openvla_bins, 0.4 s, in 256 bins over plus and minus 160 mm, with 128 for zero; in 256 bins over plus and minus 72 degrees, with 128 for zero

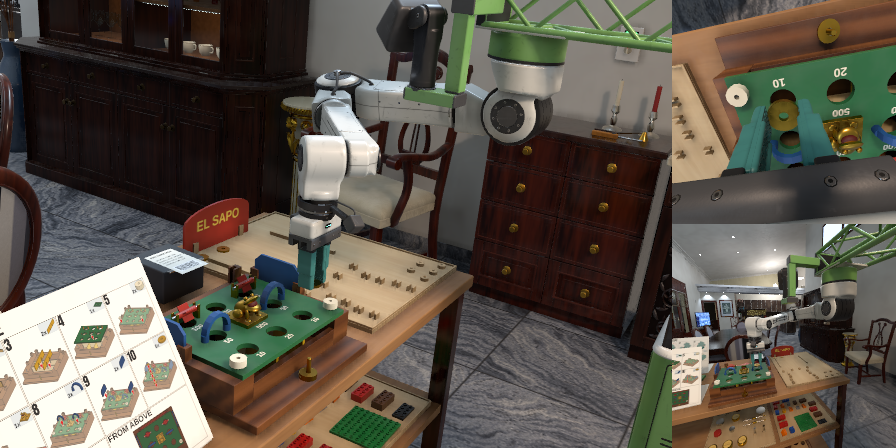R -43 97 1325, -7 93 35, -54 26 -80, 29. Base. Camera 720, 8 -93 -35

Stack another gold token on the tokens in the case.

129 183 87 128 128 128 43 128 128 128
